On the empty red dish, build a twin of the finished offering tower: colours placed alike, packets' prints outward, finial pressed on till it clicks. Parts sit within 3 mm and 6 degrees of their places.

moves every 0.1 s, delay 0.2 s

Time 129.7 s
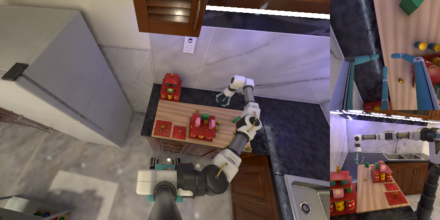C563 R630751394499600499426499433043t500472699i525514699m476514699e615667306

hold
B497497496
B490487485
B481473470
R504498495501500501500 B475462460
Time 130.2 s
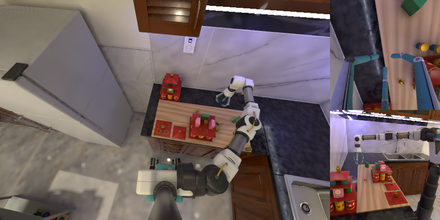C563 R631752395500600499427500432043t500472699i525514699m476514699e616667306

B473460457
B477466463
B485480477
hold
hold
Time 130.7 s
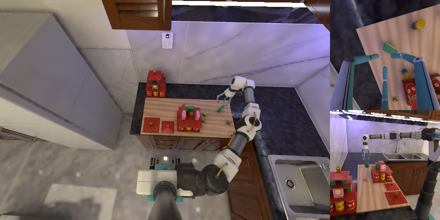C563 R632752395499600500426499432043t500472699i525514699m476514699e615668307

hold
hold
hold
hold
R504502498
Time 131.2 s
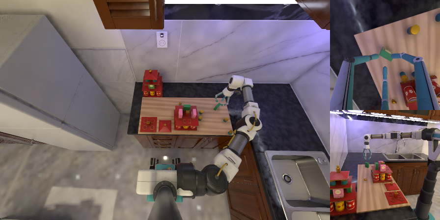C563 R629751395500600500427500432043t500472699i525514699m476514699e616667306

hold
hold
hold
hold
R497501499t500496500i504502500m496502500 B500500500
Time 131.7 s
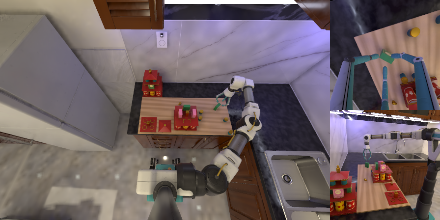C563 R630752395500600500427500432043t500472699i525514699m476514699e615667306

R496505499
R495513500
R495517500t500499500
R496515500
hold
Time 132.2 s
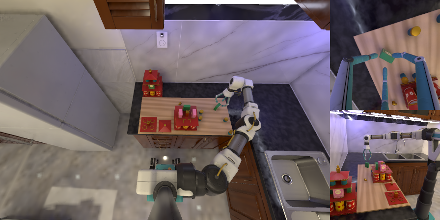C563 R630753395500600500427500432051t500468699i528516699m472516699e615668307

hold
hold
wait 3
R499498497
hold
hold
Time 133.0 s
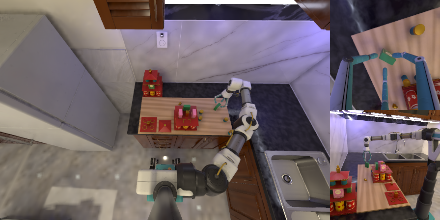C563 R629757396500600500427500432052t500468700i528516699m472516699e614670308

hold
hold
R499506499t500505500i496498500m504497500
R499513499
R499518499t500505500i496498500m504498500
R499517499t500505500i496498500m504498500
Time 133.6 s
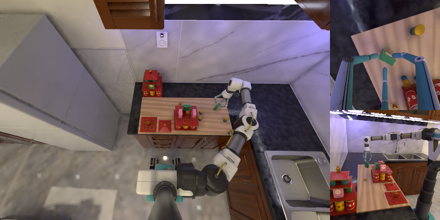C563 R629758396500600500427500432047t500471699i526515699m474515699e614670308

R499513498t500505500i496498500m504498500
R499509498t500505500i496498500m504498500
Rt500505500i496497500m504498500
Rt500499500i496497500m504498500
Rt500498500i496497500m504498500
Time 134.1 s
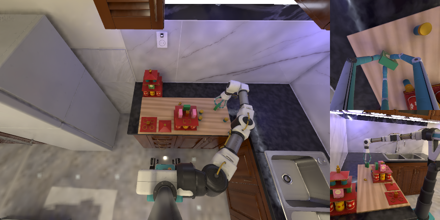C563 R630765396500600500427500432033t500478700i520512699m480512699e612674309

Ri500501500m504498500
Rt500506498i495498498m505497498
R498496498t500511497i488494496m511494496
R497487497t500515496i482490494m516491494
R494474495501501499500i482490494m517491494
R484459489501503499500
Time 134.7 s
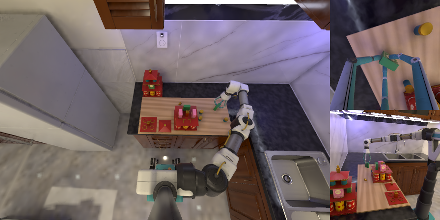C563 R630765396500600500427500432027t500480699i518510699m483509699e611674309

R472450482501506499500t500511497
R460445475502509499500
R453445470502511499500
R449446466502513500500
R446449465502513500500
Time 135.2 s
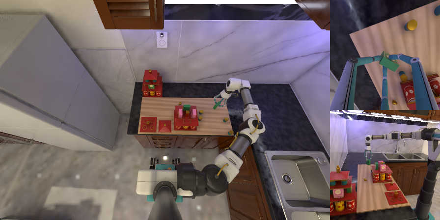C563 R623751392501600502423502436025t500482698i518510699m484509699e621667301

R445451464503514500500
R443453464503515500500i482491494
R442455463503516500500
R441458463502516500500
R440461463503516501500m518492494
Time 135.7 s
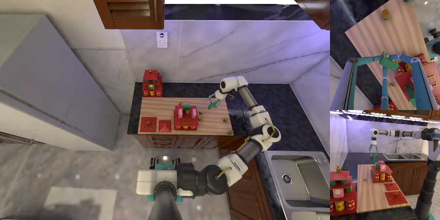C563 R602731379504600506413506452025t500482698i518510699m484509699e630660290

R439464462503516501500
R438467461503515501500e498490504
R436472459503515500500e495489510
R435481459503515500500e490492515
R436492459503514501500
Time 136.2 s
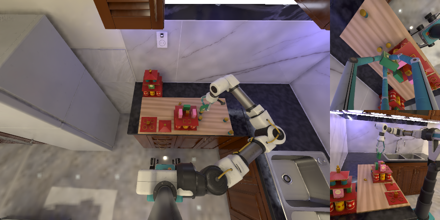C563 R579716364505599511404508473025t500483698i518510699m484510699e631656289

R442508463502513501500
R451524468502511501500i481491493m518492493
R464541477502510501500
R477551485502509501500
R488550491501507501500
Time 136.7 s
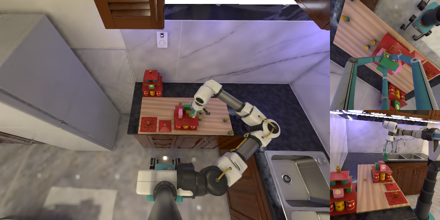C563 R555714349508599514401509492025t500483698i518510699m484510699e626655297

R495540495501505501500
R498524497
hold
hold
hold
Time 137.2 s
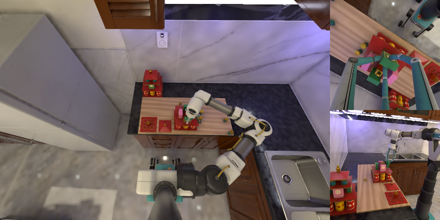C563 R549732346508598515400508502025t500483698i518510699m484510699e624663299

hold
Rt500510497i480492493
hold
R498499500
hold
hold
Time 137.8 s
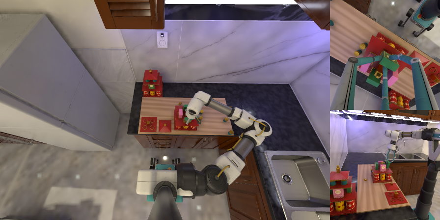C563 R549733346508598515400508502025t500483698i517511699m484510699e624664298

hold
hold
R501500500500499501500
R503501501500498503500
R503504501i480492493m519493493
R502505499
